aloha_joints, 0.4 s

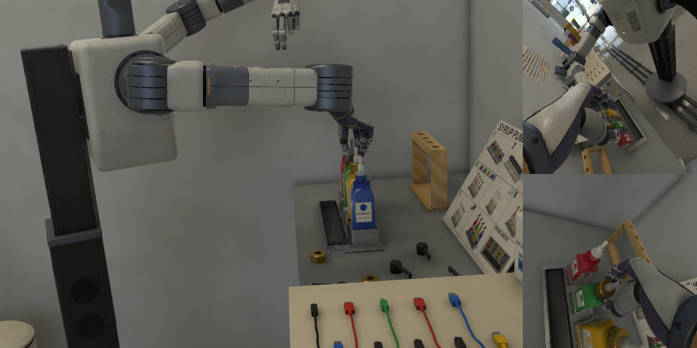R joints 83 14 -95 79 57 -56 51, 637 50 187, 0 0 -100, 90 43 0, 29, tips 13 26 124, 24 71 125, 6 68 124, -10 40 62, -21 40 55. L joints 117 41 -98 65 143 -107 -83, 531 239 493, 0 0 -100, 50 87 0, 50, tips 15 -14 124, 24 -79 125, 6 -79 125, -10 -40 66, -22 -39 59. Torso joints 729. Base. Camera -142 -1372 587, 32 91 -26, 93 -36 -9
[2.040, 0.715, -1.713, 1.137, 2.499, -1.860, -1.454, 0.52, 0.015, -0.014, 0.124, 0.024, -0.079, 0.125, 0.006, -0.079, 0.125, -0.010, -0.040, 0.066, -0.022, -0.039, 0.059, 1.454, 0.245, -1.666, 1.386, 0.986, -0.975, 0.895, 0.31, 0.013, 0.026, 0.124, 0.024, 0.071, 0.125, 0.006, 0.068, 0.124, -0.010, 0.040, 0.062, -0.021, 0.040, 0.055, 0.729, 0.000, 0.000, 0.000]

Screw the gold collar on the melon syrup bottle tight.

[2.038, 0.717, -1.714, 1.139, 2.497, -1.858, -1.456, 0.52, 0.015, -0.014, 0.124, 0.024, -0.079, 0.125, 0.006, -0.080, 0.125, -0.010, -0.040, 0.066, -0.022, -0.039, 0.059, 1.428, 0.028, -1.643, 1.236, 0.810, -1.494, 1.658, 0.14, 0.018, 0.051, 0.115, 0.022, 0.054, 0.120, 0.005, 0.057, 0.120, -0.010, 0.040, 0.058, -0.021, 0.040, 0.052, 0.731, 0.000, 0.000, -0.001]
